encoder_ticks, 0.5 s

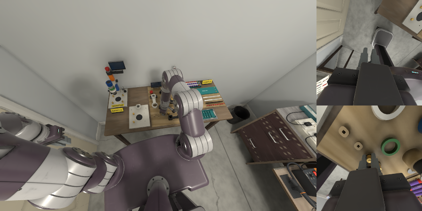R joints 0 54 34 86 -1 7 -51, 411 -187 31, -1 0 -100, 79 -61 -1, 15. L joints 47 -4 7 132 0 45 -39, 232 371 378, 0 0 -100, 14 -99 0, 13. Torso joints 882. Base. Camera 8 -18 892, 50 -14 -86, -27 -96 0
2044,2660,2435,3025,2038,2126,1469,15,2584,2005,2127,3551,2053,2555,1601,13,882,0,0,2048

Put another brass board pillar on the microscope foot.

1980,2603,2415,3050,2049,2178,1522,0,2584,2007,2127,3550,2052,2555,1601,13,882,0,0,2048
